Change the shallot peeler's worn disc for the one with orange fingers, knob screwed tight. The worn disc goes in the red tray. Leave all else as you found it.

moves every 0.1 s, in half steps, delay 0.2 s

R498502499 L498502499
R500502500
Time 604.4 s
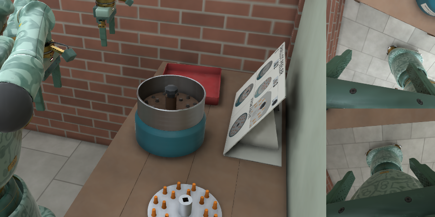C534 R424629453500600500488500401110e429590383 L449632561500600500489500401110e380577584

L500502500
Re498496499 Le502494504
Re497492497 Le502490507
R497504500e497492497 L497504500e504488508
Re497492497 Le504486508
Re495488496 Le505484507
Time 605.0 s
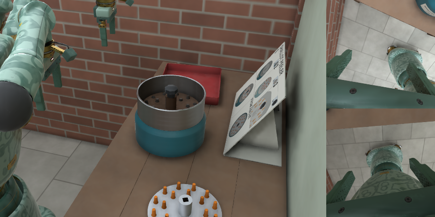C534 R424629453500600500488500401110e429589383 L449632561500600500489500401110e380576585

Re493486496 L500502500e506484508
Re493486496 Le505482509
Re493484496 Le507478511
Re493482496 Le507478511
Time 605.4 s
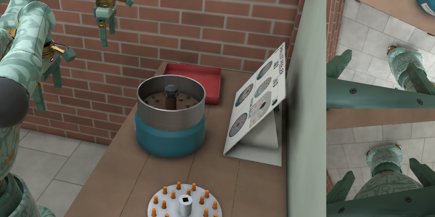C534 R424629453500600500488500401110e428586382 L449633561499600500489500401110e381573587

Re493482496 Le508478509
Re493482496 Le508478509
Re490480497 L500502500e508476509
Re490480497 Le509474508
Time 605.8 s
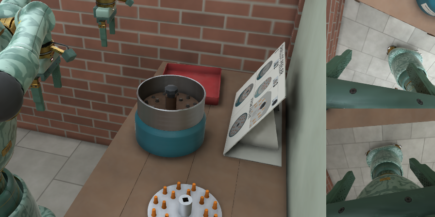C534 R424629453500600500488500401110e426583382 L449633561499600500489500401110e383568589

Re491480498 Le508474506
Re491480498 Le508476506
Re490478499 Le509476505
Re490478499 L500500500e507474504
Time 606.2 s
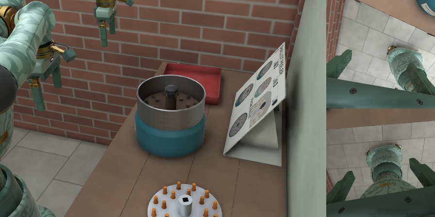C534 R424629453500600500488500401110e424578381 L449633561499600500489500401110e385562591

R500500500e490480499 Le509474502
Re490480499 Le509474502
Re492482501 L500500500e509476502
Re493484499 Le507478501
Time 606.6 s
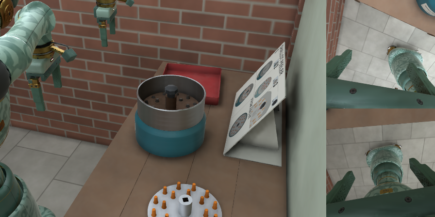C534 R424629453500600500488500401110e422574381 L449633561499600500488500401110e387556592

R497500500e493484499 Le506482500
Re494486500 Le506484500
Re496488499 Le503484500
Re496490499 Le503488500
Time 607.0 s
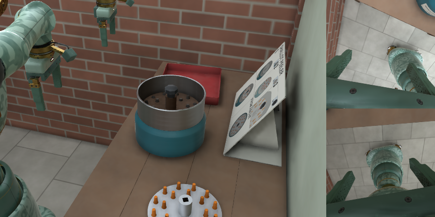C534 R424629453500600500488500401110e421570381 L449633561499600500489500401110e389551592

hold
R500500500e497494500 L500498500e501492498
Re498494499 Le500494500
L498500499
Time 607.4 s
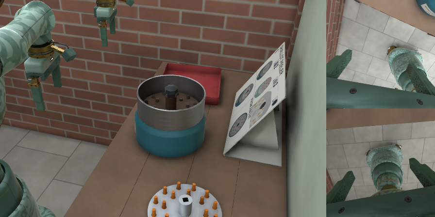C534 R424629453500600500488500401110e420568382 L449633561500600500488500401110e390549592

hold
hold
L500500500
hold
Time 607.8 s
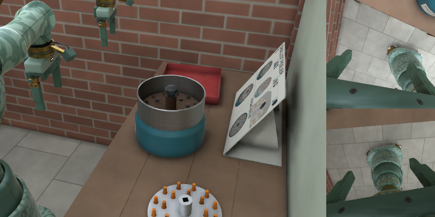C534 R424629453500600500488500401110e420568382 L449632561500600500488500401110e390548592

R500502503500514500460 L487504500
R505506507500540500500 L467512499
R510508513500568500500 L447520498
R514510517500586500500 L433526496
R516512518500596500500 L426528495502498501500
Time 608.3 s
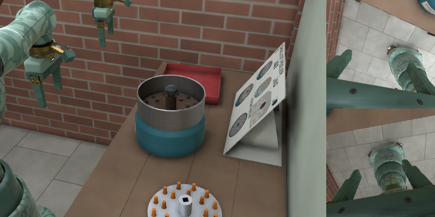C534 R424629454500600500479500402083e420569382 L447633561500600500488500401110e387549593

R516512518501602498500 L427528494
R516512518501602498500e506536518 L437524494
R516512518500602500500e506538521 L451518496500500500500
R517512520500602500500e505534522 L469512500
